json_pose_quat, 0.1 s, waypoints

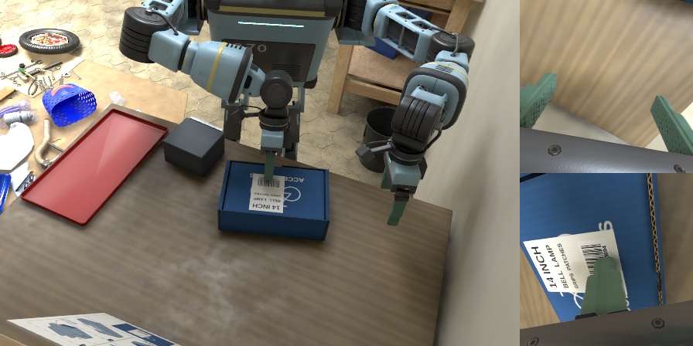R 537 10 87, 35 -2 -94, -94 6 -35, 0. L 657 260 154, 12 0 -99, -99 6 -12, 100. Base. Camera 1291 -36 906, -68 2 -73, -2 100 5
{"right": {"position": [0.537, 0.010, 0.087], "rotation": [0.121, -0.673, 0.718, -0.129], "gripper": 0.000}, "left": {"position": [0.657, 0.260, 0.154], "rotation": [0.043, -0.684, 0.727, -0.043], "gripper": 0.100}, "base": [0.000, 0.000, 0.000]}

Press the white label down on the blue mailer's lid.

{"right": {"position": [0.548, 0.010, 0.098], "rotation": [0.119, -0.674, 0.718, -0.128]}, "left": {"position": [0.658, 0.260, 0.153], "rotation": [0.042, -0.685, 0.726, -0.043], "gripper": 0.101}, "base": [0.000, 0.000, -0.001]}
